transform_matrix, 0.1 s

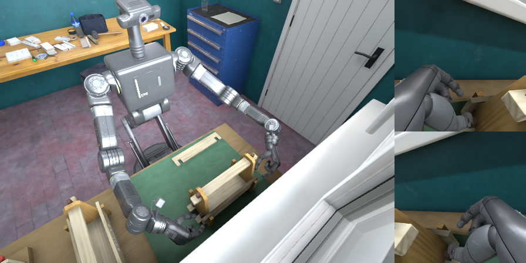R 688 -151 114, -2 82 -57, 100 1 -1, 18, tips 15 24 124, 16 70 125, 7 44 74, -10 40 66, -22 39 59. L 681 211 112, 1 -83 -56, -100 -1 1, 18, tips 15 -24 124, 15 -70 125, 6 -43 74, -10 -40 66, -21 -39 59. Base. Camera 853 -284 880, -52 39 -75, 59 81 1
right matrix: -0.001 1.000 -0.016 0.688 0.569 0.013 0.822 -0.151 0.823 -0.008 -0.569 0.114; gripper: 0.018; thumb: 0.015 0.024 0.124; index: 0.016 0.070 0.125; middle: 0.007 0.044 0.074; ring: -0.010 0.040 0.066; little: -0.022 0.039 0.059
left matrix: 0.017 -1.000 0.005 0.681 -0.563 -0.014 -0.826 0.211 0.826 0.012 -0.563 0.112; gripper: 0.018; thumb: 0.015 -0.024 0.124; index: 0.015 -0.070 0.125; middle: 0.006 -0.043 0.074; ring: -0.010 -0.040 0.066; little: -0.021 -0.039 0.059
base: 0.000 0.000 0.000

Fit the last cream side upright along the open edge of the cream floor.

right matrix: 0.014 0.999 -0.037 0.654 0.615 0.021 0.788 -0.150 0.788 -0.034 -0.614 0.121; index: 0.015 0.070 0.125; little: -0.021 0.039 0.059
left matrix: 0.037 -0.999 -0.022 0.642 -0.601 -0.005 -0.799 0.221 0.798 0.043 -0.601 0.112; gripper: 0.019; little: -0.022 -0.039 0.059
